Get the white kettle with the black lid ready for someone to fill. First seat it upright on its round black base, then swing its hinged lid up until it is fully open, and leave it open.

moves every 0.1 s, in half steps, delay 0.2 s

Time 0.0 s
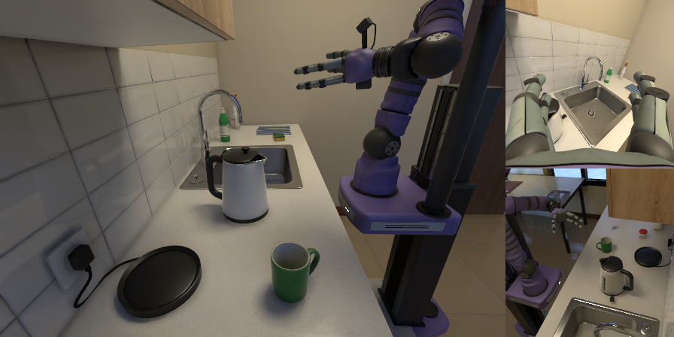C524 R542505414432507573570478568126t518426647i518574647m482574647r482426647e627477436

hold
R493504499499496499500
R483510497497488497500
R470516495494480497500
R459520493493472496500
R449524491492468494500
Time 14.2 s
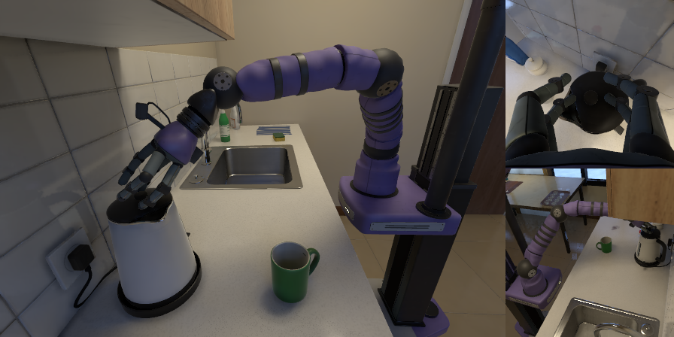C524 R443550342432564464453500588050t519464646i518530646m482529646r482471646e566508384

Rm500489500r500511500
Rm500489499r500511499
Rm500491499r500509499
Rm500490498
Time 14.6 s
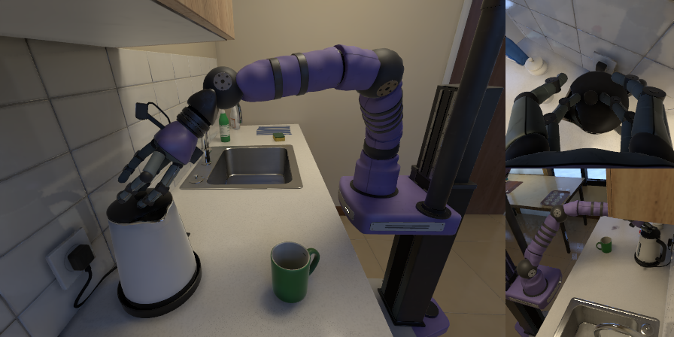C524 R443550342432564464453500588065t519460647i518540646m482520648r482479647e566508384

Rm500487497r500507499
Rm500487497r500511498
Rm500485495r500512497
R501500499m500484494r500514496
Rr500516494
R500500500499500499500
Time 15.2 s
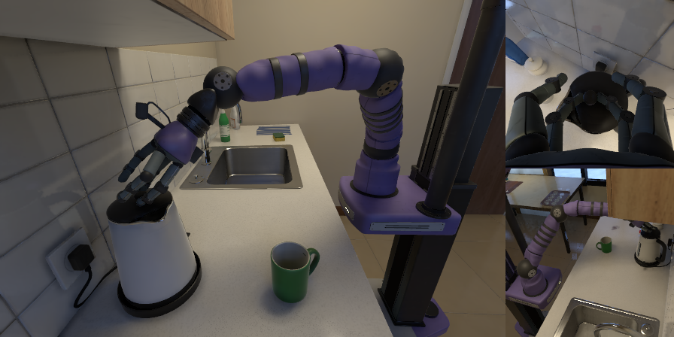C524 R443549342432564464453499588065t519460647i518541646m482517648r482484648e567508384

R500498500496500499500
R499494501493500496500
R496488504486500491500
R494484508482502490500e484496515
R493484510475502486500m500495498r500504498e481500513
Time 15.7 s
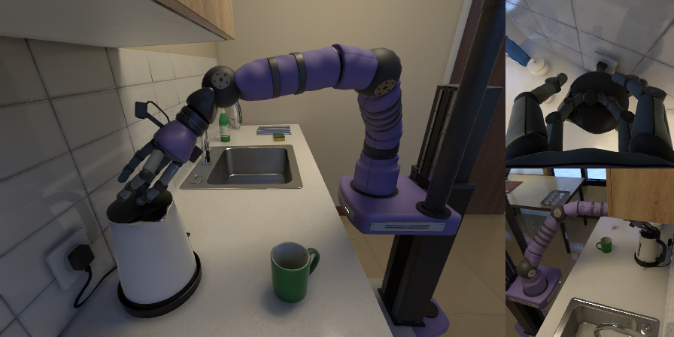C524 R442548343434564460453506588065t519460647i518541646m482517648r482485648e565507386

R490482513470502484500m500492497r500505497e476504515
R487480515469502483500m500488496r500506497e474504520
R487480515469504483500m500484494r500508496e473504524
R487480515469504483500r500512495e473504521
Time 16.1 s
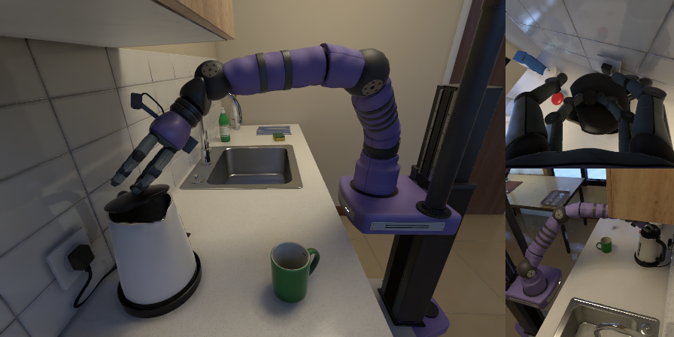C524 R440544345441562448456529585065t519460647i518541646m482517647r482483648e560508389

R487482518469504483500m500484494r500514495e473508518
R486484517470506481500
R486486517470506481500e473512518
R484488518470508481500e476514512
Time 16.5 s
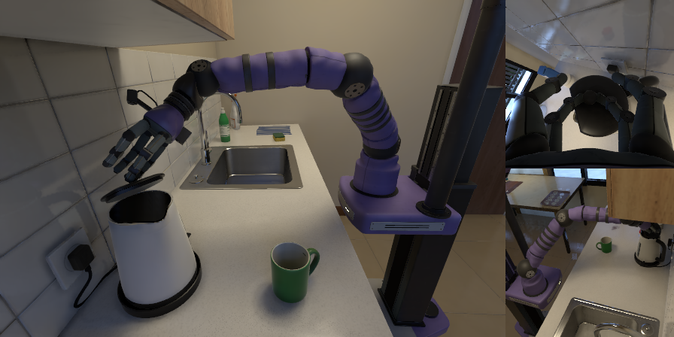C524 R437541349446556437466554577065t519460647i518541646m482516647r482485647e554509394

R484490518472508483500e476516510
R484492518472508483500e476516512
R484494518472510480500e476514515
R483496520473510479500e477516514
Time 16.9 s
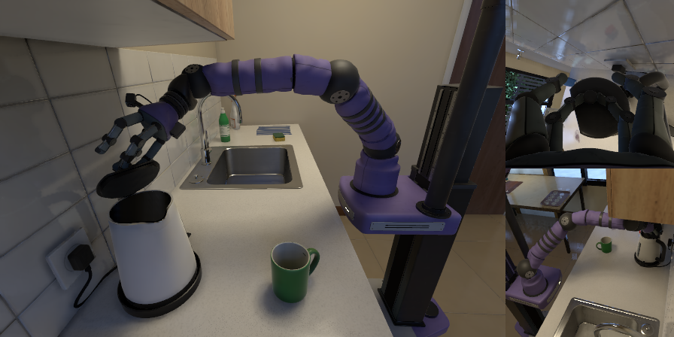C524 R433539352449548429479573565065t519460647i518541646m482515647r482486647e548513396

R483496520473510479500e477518511
R483498520473510479500
R484500518475510480500
R486500517478510483500e486512508
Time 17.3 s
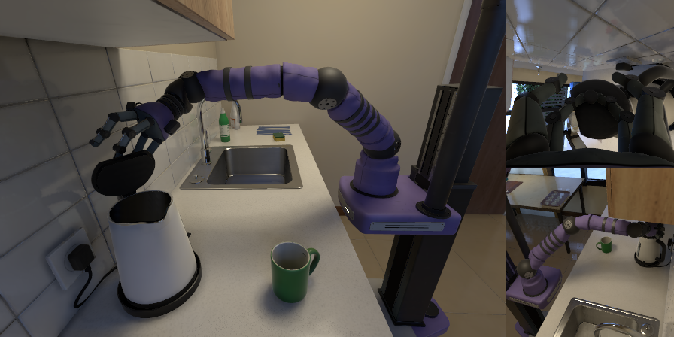C524 R429538357451542423497587549065t519460647i518541646m482515647r482487646e543516400

R489500514482508484500e487516501
R493500510487506487500
R494500508492506491500
hold
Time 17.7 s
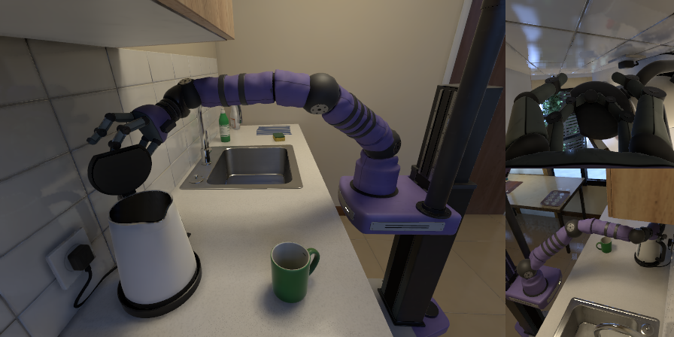C524 R427539360451537421511592537065t519460647i518541646m482515647r482488646e540519401

R500498503497500500500
R500498503497500500500
Rm500497500r500499501
R500498500
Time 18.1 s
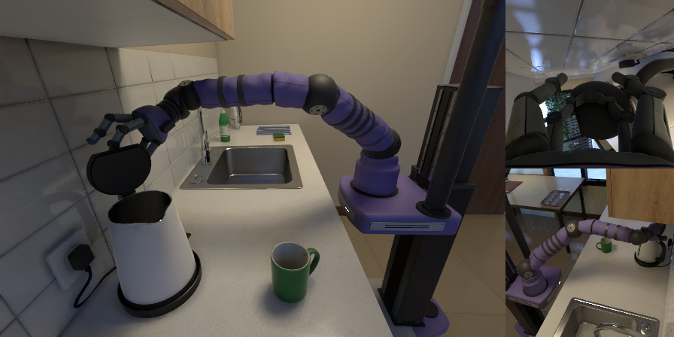C524 R426539360450536421512593534065t519460647i518541646m482515647r482488646e540519401

R499498501m500499500r500500499
R500500503m500499499r500501499
R500500503t500498500i500502500m500500499r500500499
R499498504t500497500i500503500m500501499r500499500
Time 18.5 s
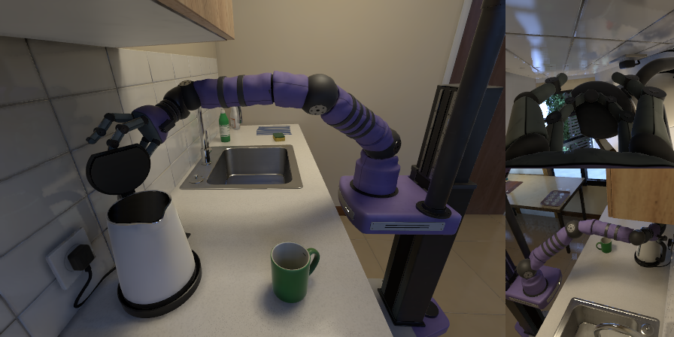C524 R426539360450535421512593534065t519460647i518541646m482516648r482486647e540519401

R500498508501500499500t500496500i500504500m500502500r500498500
R501498513t500494500i500507500m500508499r500491500
R507494521t500489500i500511500m500520498r500479499
R514490531t500485500i500515500m500533497r500465498
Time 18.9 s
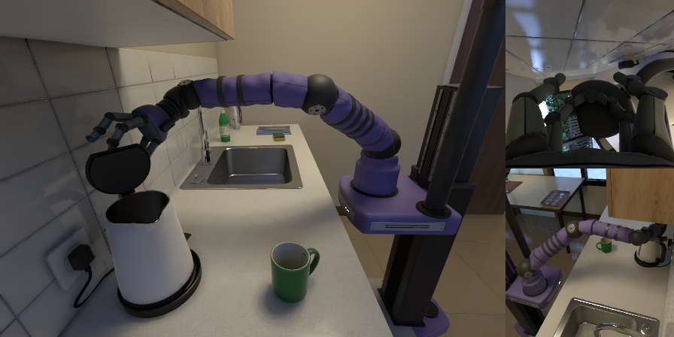C524 R426538362451536421513593534073t519455647i518545646m482520648r482483647e539519402

R519484545t500485500i500515500m500532499r500466499
R525480560t500492500i500509500m500520500r500478500
R528478571t500498499i500502500
R530476574t500503499i500498500e517464526
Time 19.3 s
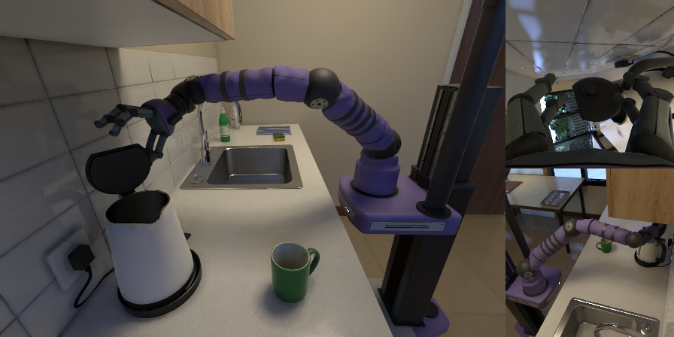C524 R430535372450536421513593534106t519439647i518561647m482553646r482448646e542514404

R528478568t500504500i500496500e515468527
R522482557t500504500i500496500e510478521
R515488538t500504500i500495500
R510492524
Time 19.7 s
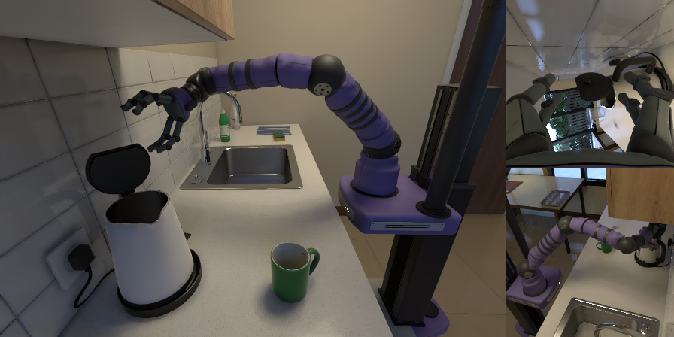C524 R436531387450536421513593534099t519443647i518558646m482554646r482446646e545507409

hold
hold
R500500500
hold
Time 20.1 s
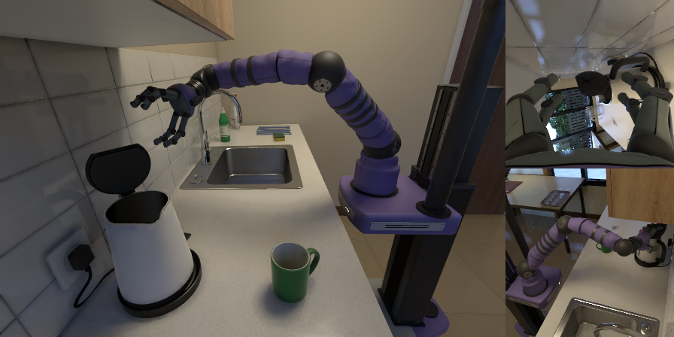C524 R437530390451536421513593534093t519445646i518555646m482554646r482446646e546506410

hold
hold
hold
hold
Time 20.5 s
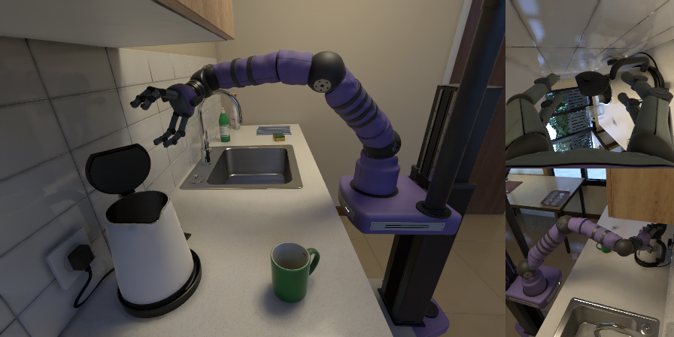C524 R437530390451536421513593534093t519445646i518555646m482554646r482446646e546506410

hold
hold
hold
hold
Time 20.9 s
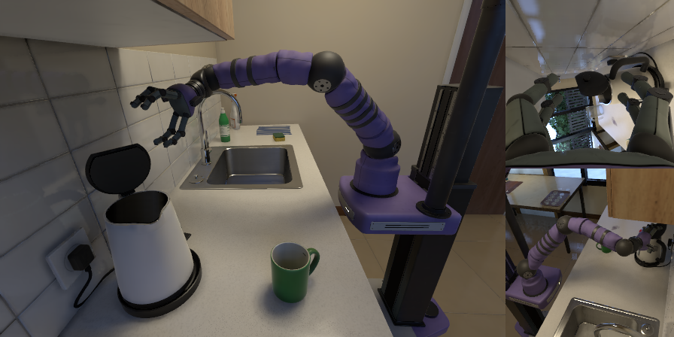C524 R437530390451536421513593534093t519445646i518555646m482554646r482446646e546506410

done
